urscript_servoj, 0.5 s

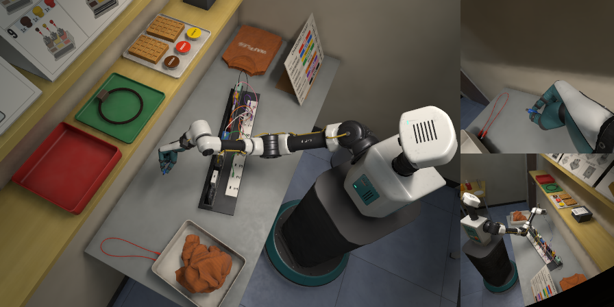R joints 45 29 78 27 -69 54, 673 -429 266, 48 47 -74, 70 -72 -1, 0, tips 16 36 125, 16 53 126, 6 44 67, -10 42 59, -22 41 54. Torso joints 382. Base. Camera 655 105 1352, -21 -40 -89, -91 42 2
servoj([0.7782, 0.5082, 1.3547, 0.4795, -1.1998, 0.9406])
rq_move(255)
set_thumb([0.016, 0.036, 0.125])
set_index([0.016, 0.053, 0.126])
set_middle([0.006, 0.044, 0.067])
set_ring([-0.010, 0.042, 0.059])
set_little([-0.022, 0.041, 0.054])
set_torso([0.382])
set_base([0.000, 0.000, 0.0000])

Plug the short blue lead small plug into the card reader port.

servoj([0.7640, 0.4975, 1.3246, 0.4731, -1.1722, 0.9282])
set_thumb([0.018, 0.043, 0.123])
set_index([0.017, 0.046, 0.124])
set_middle([0.006, 0.044, 0.066])
set_little([-0.021, 0.041, 0.054])
set_torso([0.435])
